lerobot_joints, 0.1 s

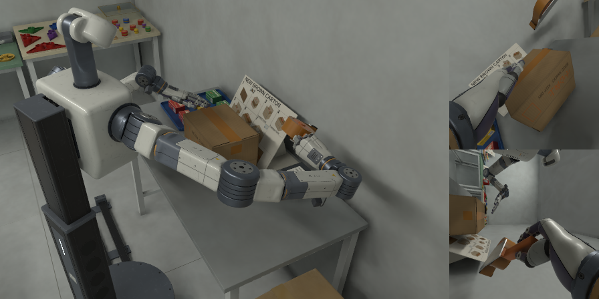R joints 58 89 -72 61 9 99 22, 458 -534 388, 76 59 -28, -41 76 50, 16, tips 16 26 125, 24 56 125, 7 57 124, -11 43 56, -22 42 51. L joints 34 34 -38 126 50 -71 17, 467 33 254, 7 -27 -96, -68 69 -24, 29, tips 56 -104 74, 26 -143 97, 4 -153 102, -18 -145 98, -40 -123 85. Torso joints 743. Base. Camera -506 -1063 1154, 60 54 -59, 67 -74 0
{"right_j1.pos": 57.7, "right_j2.pos": 88.6, "right_j3.pos": -72.3, "right_j4.pos": 60.7, "right_j5.pos": 9.3, "right_j6.pos": 98.5, "right_j7.pos": 22.3, "right_grip.pos": 16, "right_thumb_x.pos": 16.4, "right_thumb_y.pos": 25.5, "right_thumb_z.pos": 124.9, "right_index_x.pos": 24.1, "right_index_y.pos": 55.6, "right_index_z.pos": 125.1, "right_middle_x.pos": 7.0, "right_middle_y.pos": 56.8, "right_middle_z.pos": 124.4, "right_ring_x.pos": -10.6, "right_ring_y.pos": 43.3, "right_ring_z.pos": 56.4, "right_little_x.pos": -22.1, "right_little_y.pos": 41.9, "right_little_z.pos": 50.6, "left_j1.pos": 34.4, "left_j2.pos": 33.9, "left_j3.pos": -38.4, "left_j4.pos": 126.3, "left_j5.pos": 50.3, "left_j6.pos": -71.0, "left_j7.pos": 17.1, "left_grip.pos": 31, "left_thumb_x.pos": 55.8, "left_thumb_y.pos": -103.9, "left_thumb_z.pos": 74.5, "left_index_x.pos": 26.4, "left_index_y.pos": -143.4, "left_index_z.pos": 97.4, "left_middle_x.pos": 4.3, "left_middle_y.pos": -153.3, "left_middle_z.pos": 102.1, "left_ring_x.pos": -17.6, "left_ring_y.pos": -145.1, "left_ring_z.pos": 97.7, "left_little_x.pos": -39.8, "left_little_y.pos": -122.7, "left_little_z.pos": 84.9, "t1.pos": 743.0, "forward.pos": 0.0, "left.pos": 0.0, "turn_left.pos": 0.0}

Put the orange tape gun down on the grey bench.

{"right_j1.pos": 48.4, "right_j2.pos": 94.3, "right_j3.pos": -80.4, "right_j4.pos": 68.0, "right_j5.pos": 21.9, "right_j6.pos": 97.0, "right_j7.pos": 3.1, "right_grip.pos": 0, "right_thumb_x.pos": 18.2, "right_thumb_y.pos": 69.5, "right_thumb_z.pos": 103.9, "right_index_x.pos": 18.0, "right_index_y.pos": 30.4, "right_index_z.pos": 111.0, "right_middle_x.pos": 5.1, "right_middle_y.pos": 40.5, "right_middle_z.pos": 116.0, "right_ring_x.pos": -10.6, "right_ring_y.pos": 42.4, "right_ring_z.pos": 55.6, "right_little_x.pos": -21.4, "right_little_y.pos": 41.1, "right_little_z.pos": 51.4, "left_j1.pos": 35.3, "left_j2.pos": 34.2, "left_j3.pos": -37.8, "left_j4.pos": 125.7, "left_j5.pos": 51.8, "left_j6.pos": -71.3, "left_j7.pos": 16.5, "left_grip.pos": 31, "left_thumb_x.pos": 55.8, "left_thumb_y.pos": -103.9, "left_thumb_z.pos": 74.5, "left_index_x.pos": 26.4, "left_index_y.pos": -145.4, "left_index_z.pos": 95.4, "left_middle_x.pos": 4.2, "left_middle_y.pos": -153.5, "left_middle_z.pos": 101.9, "left_ring_x.pos": -17.7, "left_ring_y.pos": -145.1, "left_ring_z.pos": 96.6, "left_little_x.pos": -39.7, "left_little_y.pos": -122.7, "left_little_z.pos": 84.8, "t1.pos": 743.1, "forward.pos": 0.0, "left.pos": 0.1, "turn_left.pos": 0.0}
